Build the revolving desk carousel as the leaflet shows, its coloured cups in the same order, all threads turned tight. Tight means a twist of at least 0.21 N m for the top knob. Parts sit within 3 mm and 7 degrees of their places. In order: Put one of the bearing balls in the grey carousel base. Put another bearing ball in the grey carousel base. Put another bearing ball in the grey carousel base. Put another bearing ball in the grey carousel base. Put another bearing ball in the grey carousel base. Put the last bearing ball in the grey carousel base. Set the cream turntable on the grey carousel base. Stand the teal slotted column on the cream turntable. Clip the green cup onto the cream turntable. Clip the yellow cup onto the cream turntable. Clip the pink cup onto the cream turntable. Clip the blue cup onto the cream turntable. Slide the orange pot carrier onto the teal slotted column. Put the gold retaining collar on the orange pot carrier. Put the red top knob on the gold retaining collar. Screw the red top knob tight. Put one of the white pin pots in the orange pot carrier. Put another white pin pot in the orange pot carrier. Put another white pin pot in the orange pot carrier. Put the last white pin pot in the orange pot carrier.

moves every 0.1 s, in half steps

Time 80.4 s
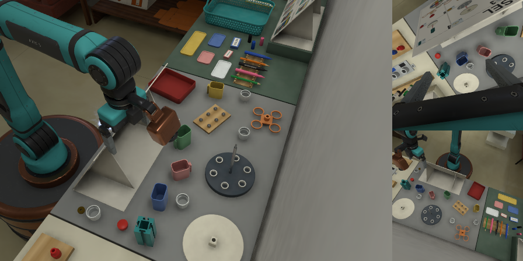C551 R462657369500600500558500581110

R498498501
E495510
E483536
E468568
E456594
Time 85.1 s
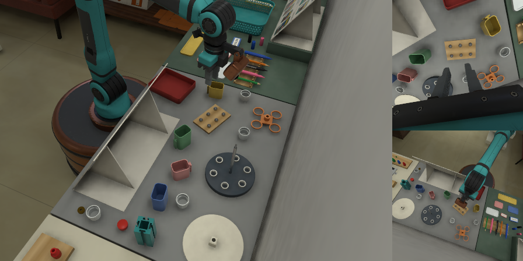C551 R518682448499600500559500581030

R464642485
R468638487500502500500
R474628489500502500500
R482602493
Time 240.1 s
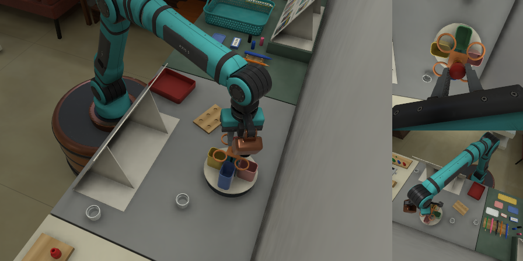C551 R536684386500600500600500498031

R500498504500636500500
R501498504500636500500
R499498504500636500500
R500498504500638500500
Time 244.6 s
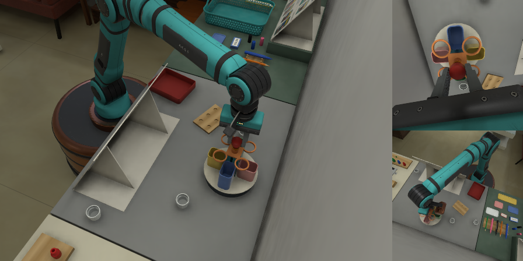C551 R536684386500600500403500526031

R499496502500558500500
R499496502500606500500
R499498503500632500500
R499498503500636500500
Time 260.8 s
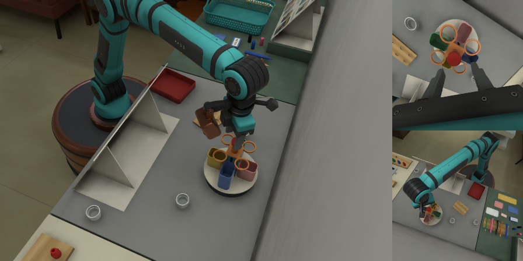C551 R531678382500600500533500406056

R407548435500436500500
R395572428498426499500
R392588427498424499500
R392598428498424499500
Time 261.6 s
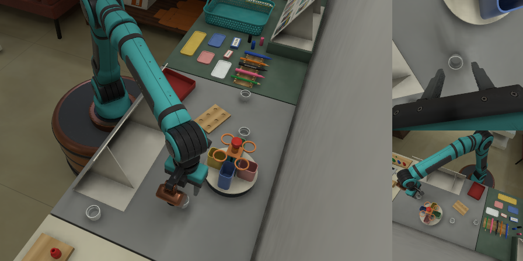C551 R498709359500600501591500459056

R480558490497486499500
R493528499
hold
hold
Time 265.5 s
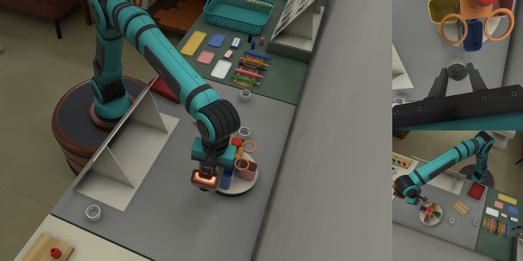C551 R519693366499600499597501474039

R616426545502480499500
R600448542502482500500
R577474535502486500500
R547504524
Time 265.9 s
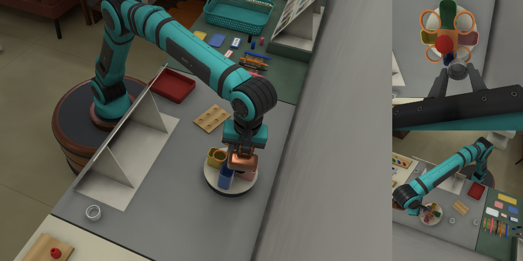C551 R537683373499600500599501485039

R522522513500496498500
R509524507
hold
hold
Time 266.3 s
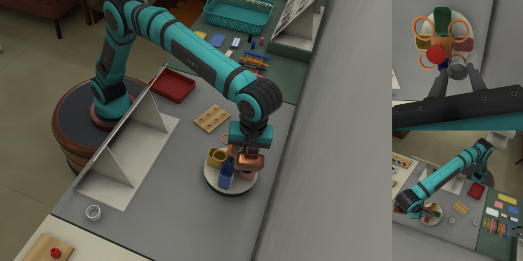C551 R540686374500600500599500487039

hold
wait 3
R498496500
hold
hold
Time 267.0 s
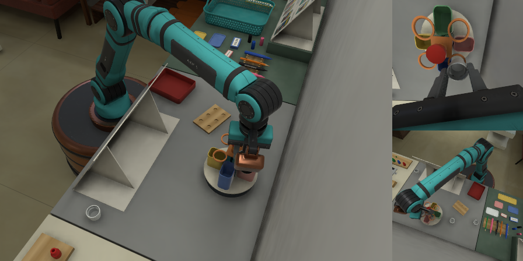C551 R540686374500600500599500487039

R498498502
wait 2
R499508504500500502500
R499518504502500502500
R499530504
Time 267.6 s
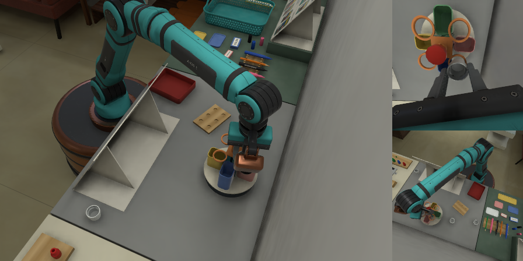C551 R540688374499600500599501487039

R501532504
R501528504
R501520504
hold
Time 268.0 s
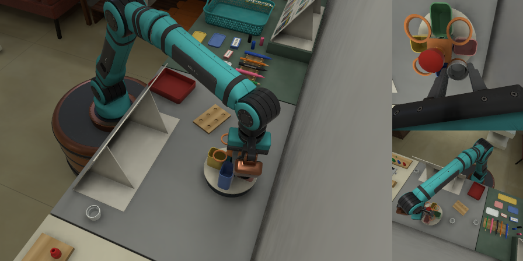C551 R540693374499600501599501487039

hold
hold
R500498502
R500498502500500500510
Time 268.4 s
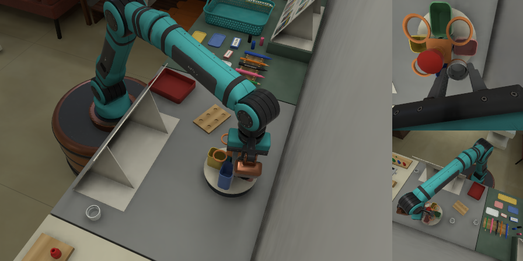C551 R540694374499600501599501487039

hold
hold
hold
R498492502
R499470504498498500500
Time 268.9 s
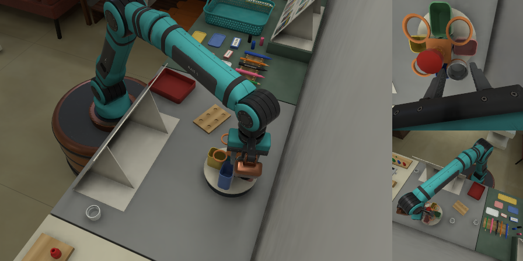C551 R540693374499600501599501487049

R497442506498494502500
R492418519499482504500
R489414538499470506507
R493434571499464506500
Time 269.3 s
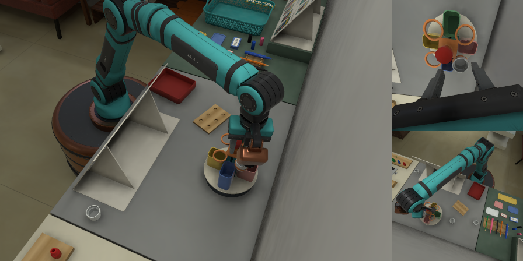C551 R539681378496600500600504499056

R501460602498464504500
R512492632498470502500
R520514646498476500500
R527530652500482500500
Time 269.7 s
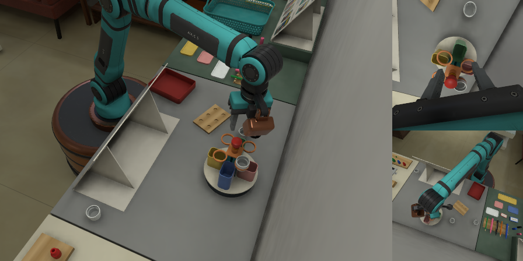C551 R541680400495600498598505517056

R529538654500486498500
R530544652502488498500
R530544653503488496500
R530546652503488497500
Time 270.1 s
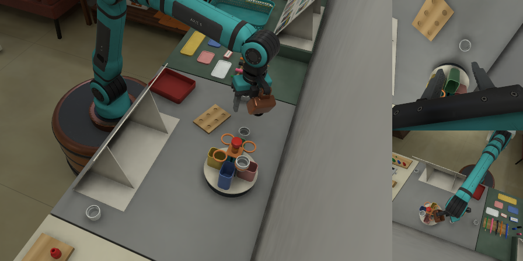C551 R547688427496600498597504524056

R530548651503488497500
R529548650503488497500
R529550649503488497500
R528554648503488497500
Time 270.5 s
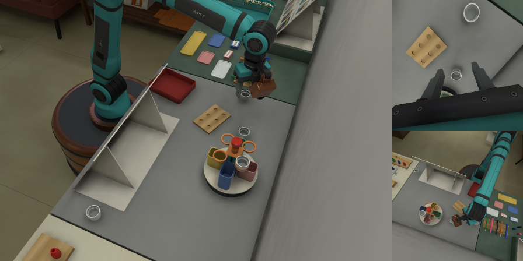C551 R552697453498600499595503532056

R529558644503488497500
R525562629503490497500
R522566610503492497500
R513564572501494496500
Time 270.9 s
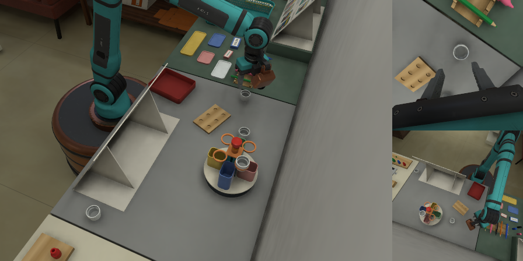C551 R556708475499600499593501538056

R508558540
R502536512
hold
R498500499
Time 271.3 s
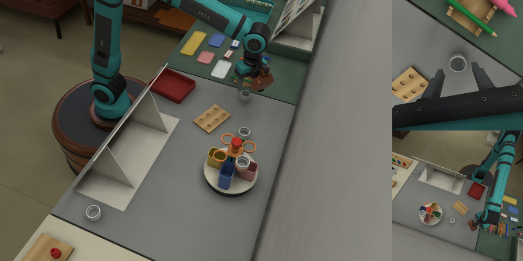C551 R557715478500600499592500539056

hold
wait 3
R499498497
hold
hold
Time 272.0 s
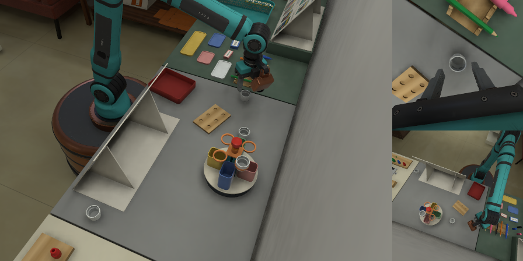C551 R557715478500600500592500539056

hold
R496510498
R496524498
R498538499
R498540499
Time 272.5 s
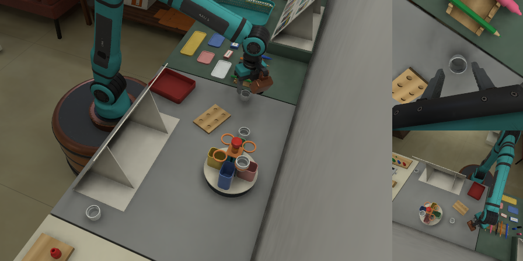C551 R557718477500600500592500539056

R497534501
R497524501
hold
R498504499
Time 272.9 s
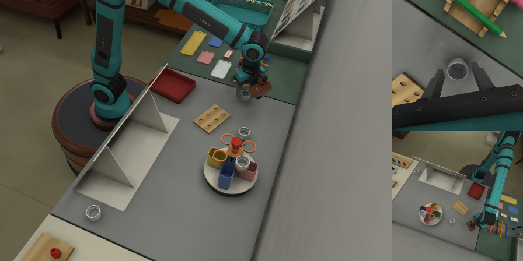C551 R557724478500600500592500539056

hold
R498498499502500501490
hold
hold
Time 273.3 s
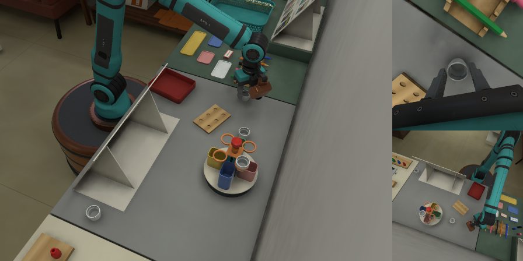C551 R557724477500600500592500539046

hold
R497496501498500499460
R497496501498500499460
R497498501500500500490
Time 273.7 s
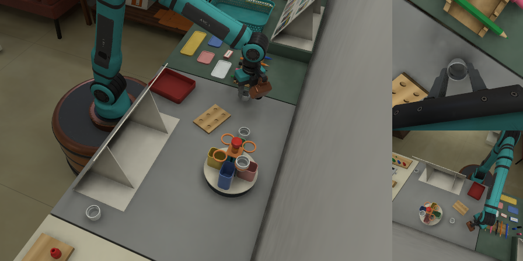C551 R557724478500600500592500539039

R498498499500500500490
R498498499500500500490
hold
hold
hold
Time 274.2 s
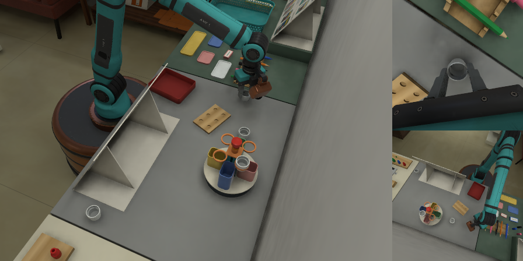C551 R557724478500600500592500539039

hold
R495470496
R495442487500498500500
R484412461501492498500
R475404429500486500500
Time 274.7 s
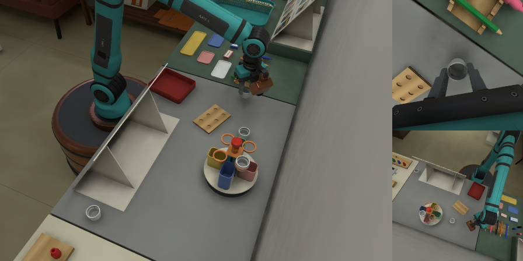C551 R557716476500600500592500540039

R465408395500482500500
R459414375500478500500
R454422363500476500500
R452428358500474500500
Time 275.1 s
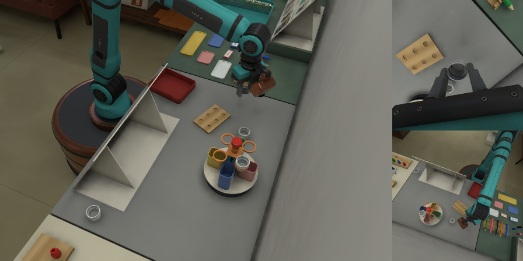C551 R550701456500600501586499551039

R450434357499472502500
R451436354499472502500
R449438354497472500500
R450440352497474500500
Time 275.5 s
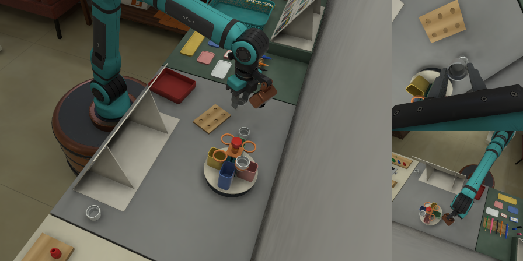C551 R542690430500600501576499565039

R450444355497474500500
R453454359499474501500
R459470377500476500500
R467492403500482500500
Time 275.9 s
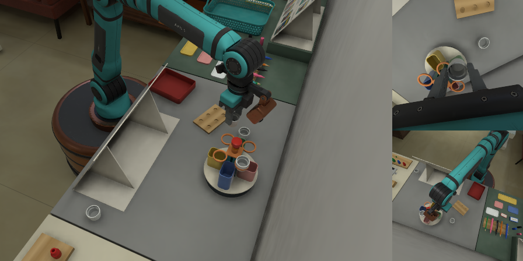C551 R534682405500600501565500576039

R478514440500488500500
R489530470498494501500
R497526492
R500514500
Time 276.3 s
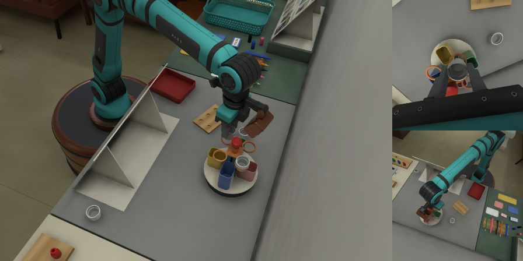C551 R531686397500600501561500579039

hold
hold
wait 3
R499498506
hold
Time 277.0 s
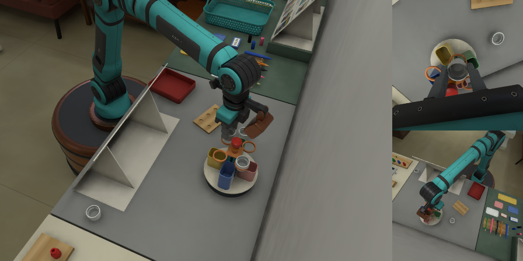C551 R531686397500600500561500579039

hold
hold
hold
R498508501
R498518501
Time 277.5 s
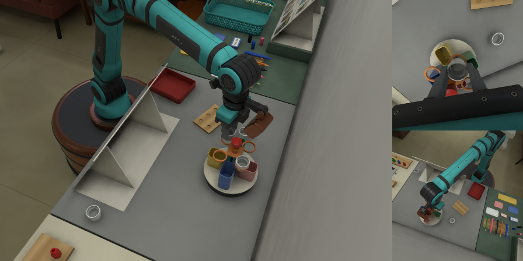C551 R531686397500600500561500579039

R498530501
R498530501
R498526501
R498518501
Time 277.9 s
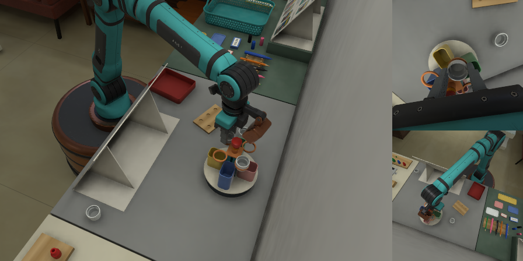C551 R531693397499600501561500579039

R498510501
hold
hold
hold
